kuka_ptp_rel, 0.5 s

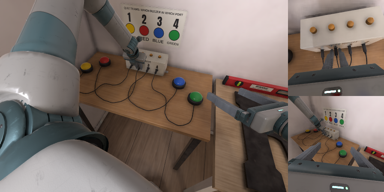R joints 32 13 -23 138 -132 86 12, 537 26 281, 49 78 -39, 81 -57 -12, 128. L joints -60 137 5 94 59 -17 -84, 670 556 56, 44 17 -88, 35 -94 -1, 21. Torso joints 700. Base. Camera 115 51 641, 49 41 -77, 64 -77 0

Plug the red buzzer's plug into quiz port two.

L: PTP_REL {A1 1.78, A2 -0.19, A3 -0.78, A4 1.57, A5 -0.02, A6 -0.52, A7 -0.02}
L: GRIP(28.2)
